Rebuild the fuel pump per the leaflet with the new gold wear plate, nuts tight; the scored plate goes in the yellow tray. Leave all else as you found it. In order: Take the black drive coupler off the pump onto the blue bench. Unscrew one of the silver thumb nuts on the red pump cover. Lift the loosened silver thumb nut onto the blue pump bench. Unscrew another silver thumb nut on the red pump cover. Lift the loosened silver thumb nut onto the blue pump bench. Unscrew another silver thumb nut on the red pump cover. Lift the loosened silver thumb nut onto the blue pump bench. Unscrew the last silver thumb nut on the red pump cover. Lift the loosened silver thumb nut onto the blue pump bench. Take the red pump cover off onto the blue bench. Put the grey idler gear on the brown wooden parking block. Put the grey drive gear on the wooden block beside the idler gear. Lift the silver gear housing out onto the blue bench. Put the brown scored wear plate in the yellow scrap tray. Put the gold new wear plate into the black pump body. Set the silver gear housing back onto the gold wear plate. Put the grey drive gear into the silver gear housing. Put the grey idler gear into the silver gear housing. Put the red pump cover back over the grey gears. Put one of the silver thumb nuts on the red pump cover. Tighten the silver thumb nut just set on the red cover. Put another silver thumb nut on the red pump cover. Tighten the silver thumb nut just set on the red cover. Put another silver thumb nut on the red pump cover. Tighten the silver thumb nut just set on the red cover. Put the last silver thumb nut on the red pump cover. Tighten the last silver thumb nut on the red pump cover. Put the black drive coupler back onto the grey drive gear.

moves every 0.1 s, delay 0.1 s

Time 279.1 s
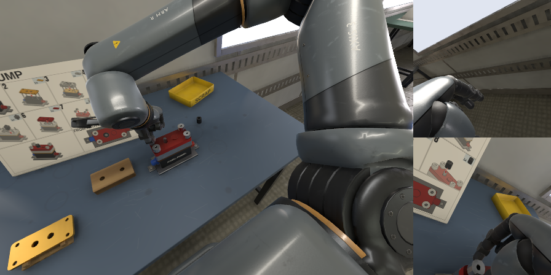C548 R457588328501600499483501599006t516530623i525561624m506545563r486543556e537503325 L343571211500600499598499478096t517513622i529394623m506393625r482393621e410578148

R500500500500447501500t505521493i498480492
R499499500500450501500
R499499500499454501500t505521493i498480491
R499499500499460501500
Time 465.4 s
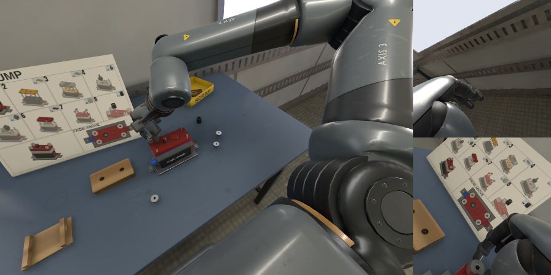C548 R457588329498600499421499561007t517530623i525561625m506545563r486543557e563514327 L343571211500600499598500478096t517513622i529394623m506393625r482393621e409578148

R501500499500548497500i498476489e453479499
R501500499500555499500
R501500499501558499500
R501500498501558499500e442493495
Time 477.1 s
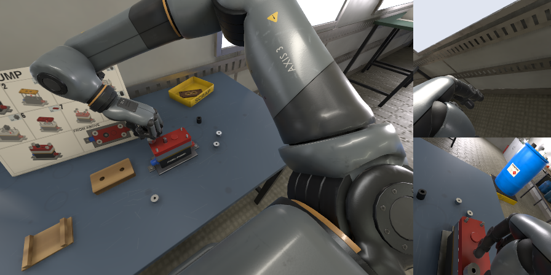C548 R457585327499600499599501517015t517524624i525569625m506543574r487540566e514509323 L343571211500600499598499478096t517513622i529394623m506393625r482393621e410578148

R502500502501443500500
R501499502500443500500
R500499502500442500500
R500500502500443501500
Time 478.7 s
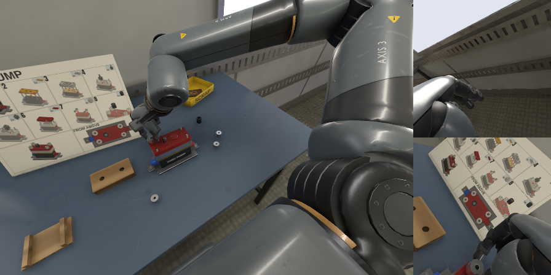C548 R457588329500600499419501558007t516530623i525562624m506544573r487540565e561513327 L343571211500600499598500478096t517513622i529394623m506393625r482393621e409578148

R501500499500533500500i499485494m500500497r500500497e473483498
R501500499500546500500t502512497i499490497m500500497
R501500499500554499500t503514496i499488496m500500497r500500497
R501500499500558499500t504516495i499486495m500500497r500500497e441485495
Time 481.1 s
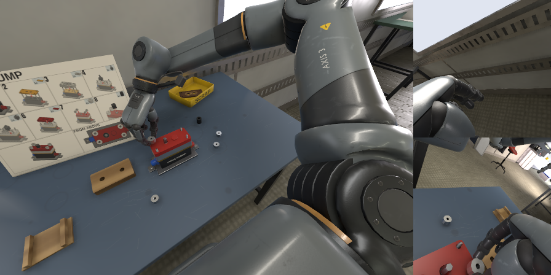C548 R455589328502600501443502418006t516532623i525562624m506545563r486543556e547516332 L343571211500600499598499478096t517513622i529394623m506393625r482393621e410578148

R502500501500545501500t504513496i499486495e530491487
R501500501500529501500t502505499i500495499
R500500501500512501500t500499500i500501500
Ri500502500
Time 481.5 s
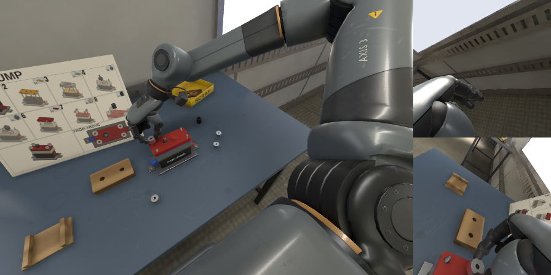C548 R456589329501600499405501468006t516531623i525562625m506545563r486543556e559511327 L343571211500600499598500478096t517513622i529394623m506393625r482393621e409578148

Rt500499500i500502500
Rt500498500i500502500
Rt500495500i500504500m500500501r500499501
Rt501494500i500504500m500499505r500499505
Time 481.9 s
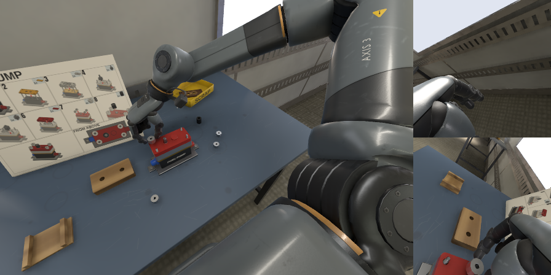C548 R456589329500600500405500470010t516529623i525565625m506545563r486543556e559511326 L343571211500600499598500478096t517513622i529394623m506393625r482393621e410578148

Rt501496500m500500506r500497506
Ri500501500m500500506r500498508
R500496499500487500500m500500506r500499505
R499491499500470500500m500500505r500500504
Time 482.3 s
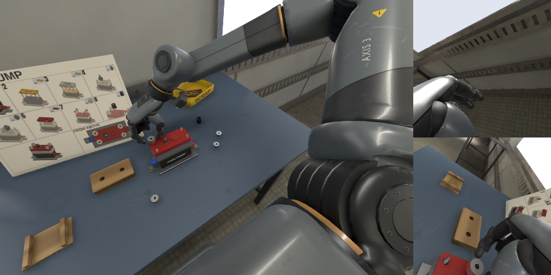C548 R456589329501600500405500468016t517524623i525569625m506544570r487540563e559511326 L343571211500600499598500478096t517513622i529394623m506393625r482393621e410578148

R499491500500456500500m500499504
R499494499500447500500m500500502
R499497498500444500500r500500501
R499499498500443500500
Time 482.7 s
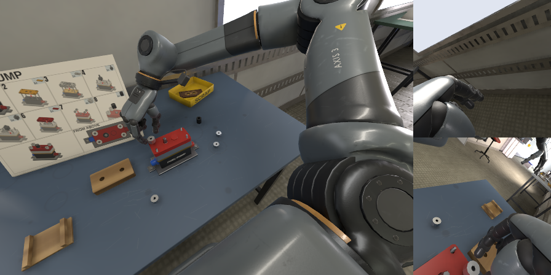C548 R455585328500600501447500415016t517524623i525569625m506544574r487540566e550517332 L343571211500600499598500478096t517513622i529394623m506393625r482393621e410578148

R499500498500442499500e448508503
R500500498500443499500
R501500497500442499500
R502500498501442499500e460498490
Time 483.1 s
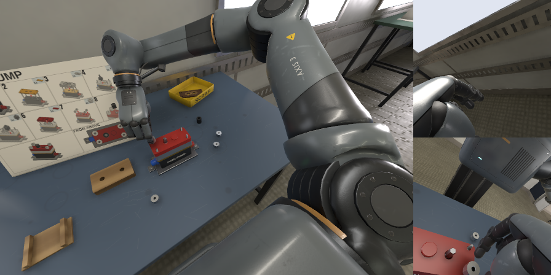C548 R455585328499600500529500404016t517524623i525569625m506544575r487540567e530521334 L343571211500600499598500478096t517513622i529394623m506393625r482393621e410578148

R501500499501442499500
R502499499501443499500
R502500499501443500500e481477482
R502499500501443500500e487464475
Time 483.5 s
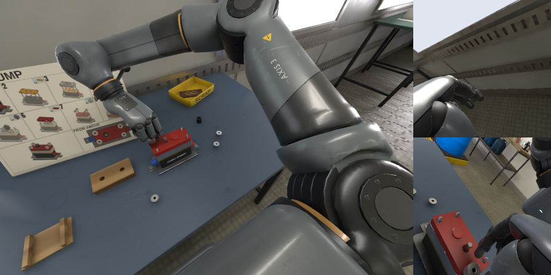C548 R456585327499600499591501460016t517524623i525569625m506544575r487540567e516520330 L343571211500600499598500478096t517513622i529394623m506393625r482393621e410578148

R503499500502443500500
R503499500501442500500e507477488
R502500502501442500500
R502500503501443500500
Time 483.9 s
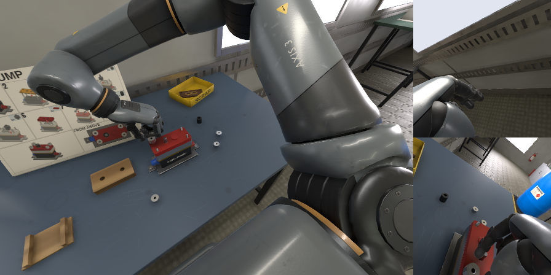C548 R457585327499600499590501543016t517524623i525569625m506544575r487540567e515507322 L343571211500600499598499478096t517513622i529394623m506393625r482393621e410578148

R501499502501443500500e531486499
R501499502500443500500
R501499501500443500500
R500500502500443500500
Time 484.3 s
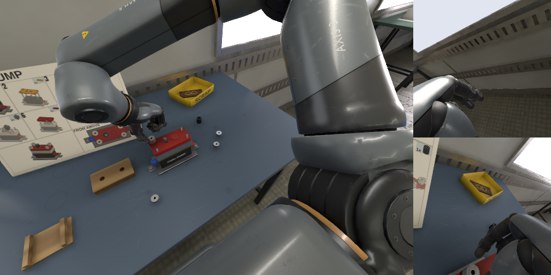C548 R457585328500600499526501597016t517524623i525569625m506544575r487540567e528502322 L343571211500600499598499478096t517513622i529394623m506393625r482393621e410578148

R500502502500443501500
R500503502499444501500
R499506501500448501500
R499510501500453501500t500501500i500499500
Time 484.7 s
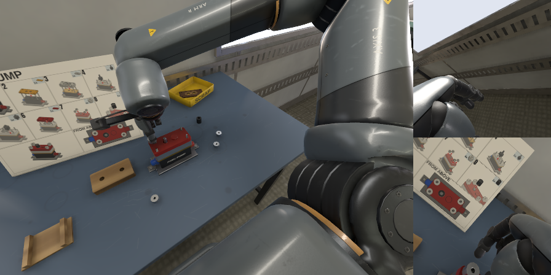C548 R457586329501600499445501583016t517524623i525569625m506544575r487540567e551507326 L343571211500600499598499478096t517513622i529394623m506393625r482393621e409578148

R499508501499469501500t500505500i499495500
R499504502499487501500e509505500
Rt500505500i499495500
R500500499499501500500t500501500i500496500
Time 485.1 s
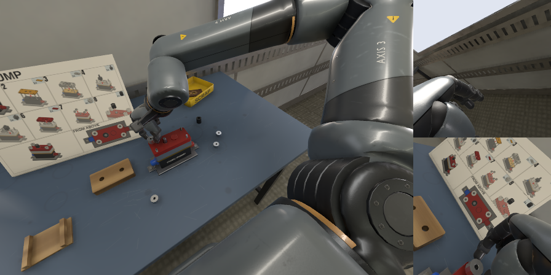C548 R457589329500600500418500557010t517527624i525564625m506544575r487540567e561513327 L343571211500600499598500478096t517513622i529394623m506393625r482393621e409578148

Rt501504499i500496499
R500500501500501500500t501512497i499489496m500500497r500500497
R500500500500513500500t502521493i498480491
R501500499500530500500t502524491i498478490m500500497r500500497
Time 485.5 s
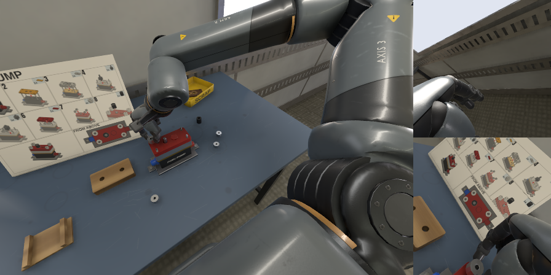C548 R457589329500600499420501560007t516529623i525561624m506544573r487541565e561513327 L343571211500600499598500478096t517513622i529394623m506393625r482393621e409578148

R501500499500545500500t504525491i498477490m500500497r500500497
R501499499500553499500t506523492m500500497r500500497e450481497
R501499500501556499500m500500497
R501499499501558499500i498479491m500500497r500500497
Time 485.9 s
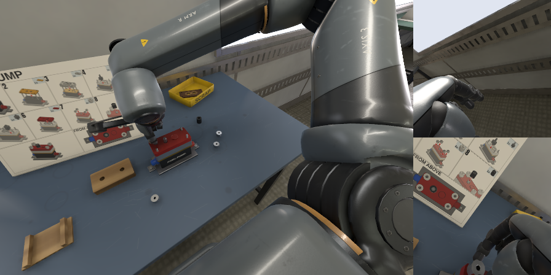C548 R457589328500600498476502597005t513531623i525560624m506544569r487541562e547507326 L343571211500600499598500478096t517513622i529394623m506393625r482393621e410578148

R501499499501557500500t508520494i499483493m500500497e447497493
R500500499500557500500t508517495i499485494m500500497r500501497
R499499499500558499500t508515496i499488496m500500497
R499499499500558499500t507513497i499490497m500500497r500501498
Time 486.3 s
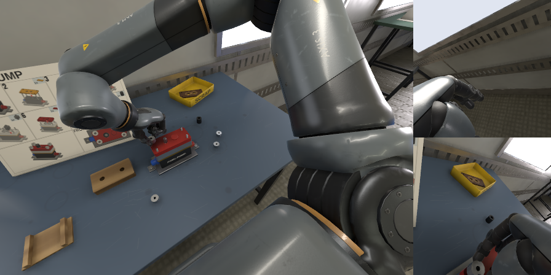C548 R457589328499600500557501582006t513530623i525560624m506544566r487541558e525505324 L343571211500600499598500478096t517513622i529394623m506393625r482393621e410578148

R498500500500557500500t507511497i499492497m500501498r500501498e475516501
R498500501499557500500t506509498i499493497e481509498
R498500501499557501500t506508498i500494497r500501499
R497500502500558501500t505509498i499492497e497513506
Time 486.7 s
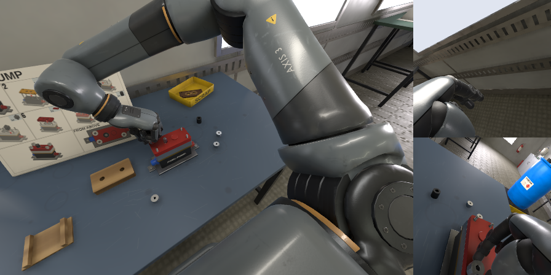C548 R457589327500600500599500511007t515529623i525561624m506545563r486542556e513511324 L343571211500600499598500478096t517513622i529394623m506393625r482393621e410578148

R498500503499558501500t505514496i499487495
R498500503499558501500t505521493i498479492r500500501
R498500503499558501500t505524492i498476490
R499500504500558501500
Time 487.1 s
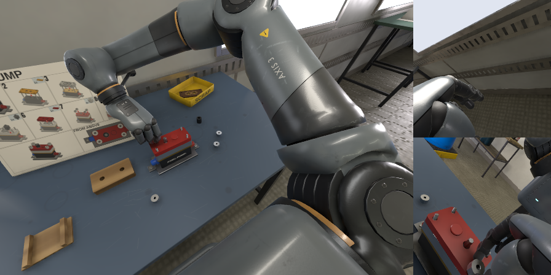C548 R456589327500600501574500433006t516531623i525562624m506545563r486543556e515516328 L343571211500600499598500478096t517513622i529394623m506393625r482393621e410578148

R499500504500558501500t506522492i498477490
R499500503499558501500t506519493i498479491r500500499
R499500504499558501500t507516495i499482493e548493503
R500500504499559501500t506514496i498484494e550490498
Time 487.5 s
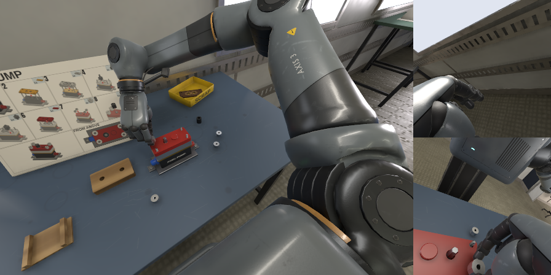C548 R455589328501600501497501400005t515532623i525562625m506545563r486543557e530518332 L343571211500600499598499478096t517513622i529394623m506393625r482393621e409578148

R500500504500558502500t506512497i499485495e551489493
R501500504500558502500t505512497i499486495
R501500503500554501500t505511497
R501500503500547501500t504510497i499488496e534494489
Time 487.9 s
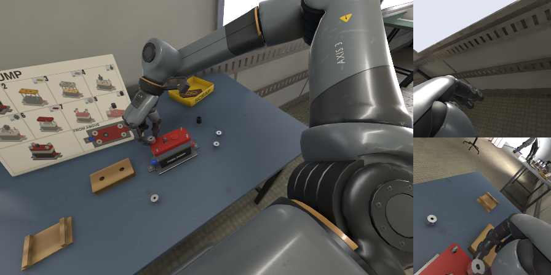C548 R455589329502600500423501436006t516531623i525562625m506545563r486543556e549513330 L343571211500600499598500478096t517513622i529394623m506393625r482393621e409578148

R501500503500532502500t502505499i499495499
R500500502500515502500t501500500i500501500
Rt501499500i500501500
Rt501498500i500502500
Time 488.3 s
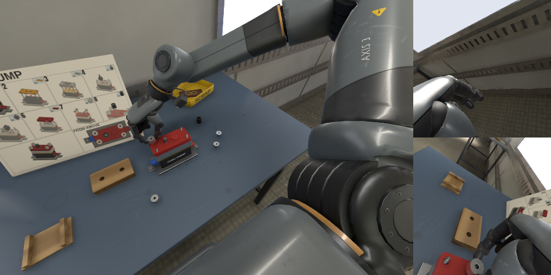C548 R456589329500600499405500470008t515530623i525563625m506545563r486543556e558510326 L343571211500600499598500478096t517513622i529394623m506393625r482393621e409578148

Rt501498500i500502500
Rt501496500i501504500
Rt501495500m500499505r500498505
Ri500503500m500498507r500499505
Rt500498500m500499508r500499505
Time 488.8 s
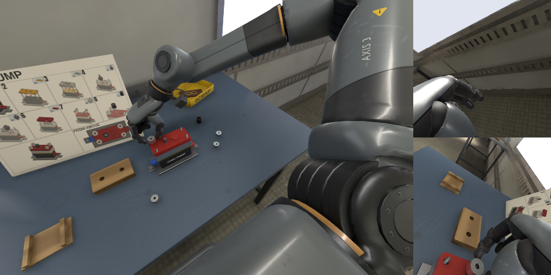C548 R456589329500600499405500470014t516526623i525567625m506545564r487542557e559510326 L343571211500600499598500478096t517513622i529394623m506393625r482393621e410578148

R500493500m500500506r500499506
R501484500i500501500m500500505r500499505
R503477501501496500500m500500503r500499504
R506475501500490500500r500500502
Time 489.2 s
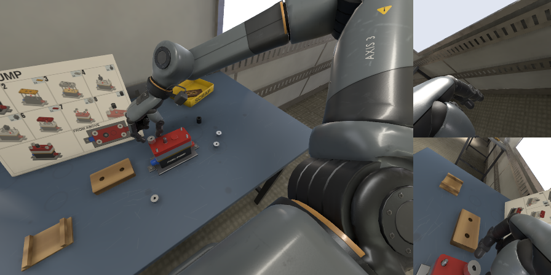C548 R456586329500600499405500470016t516524623i525568625m506544573r487540564e560509325 L343571211500600499598500478096t517513622i529394623m506393625r482393621e410578148

R513482503500480499500
R520492506500468499500
R527500508500456500500
R532504509499449500500
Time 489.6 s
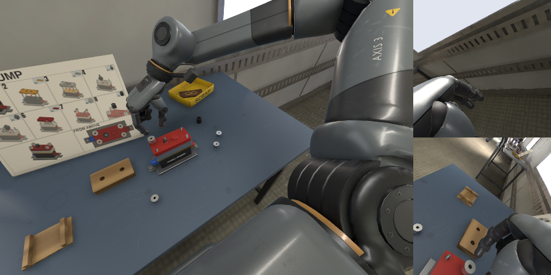C548 R461578331501600500418501443016t516524623i526569625m506544575r487540566e561511326 L343571211500600499598500478096t517513622i529394623m506393625r482393621e410578148

R535505509499445499500
R535504509500444499500
R535504508500444499500e481501506
R535505508500444499500e484498503
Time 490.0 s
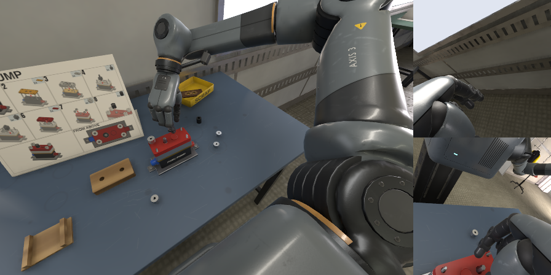C548 R476579334499600501483500401016t516524623i526569625m506544575r487540566e556517330 L343571211500600499598500478096t517513622i529394623m506393625r482393621e410578148

R535505508500444499500e489497501
R535505509500444499500e496497499
R535510509501444499500e503496497
R534517508501446499500
